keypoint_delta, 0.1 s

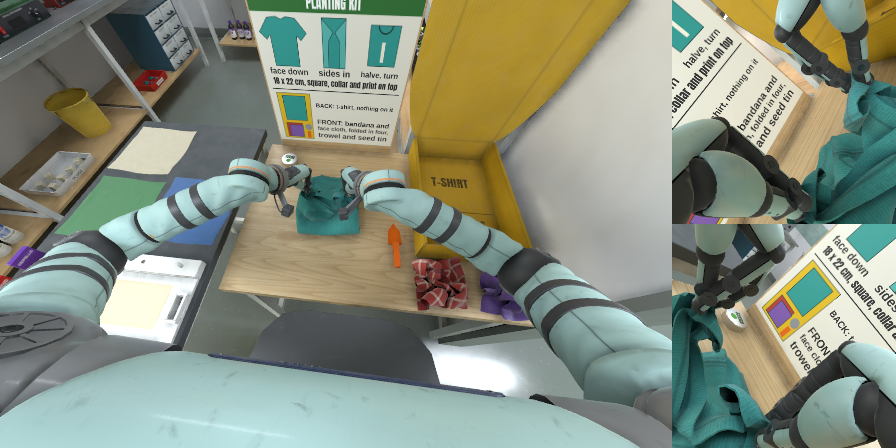R 26 486 389, -8 97 22, -35 -23 91, 0, tips 12 31 106, 14 44 106, 3 44 106. L -82 486 398, 13 97 19, -57 23 -79, 0, tips 9 -37 105, 18 -35 103, 2 -45 108. Base. Head 7 55. Camera 1416, -1 86 51, 100 1 0

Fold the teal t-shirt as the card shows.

R502505512499498507503500499t502523492i502487495m501494497 L498505513499501499504498506t505481493i498505497m502510495 B500500500
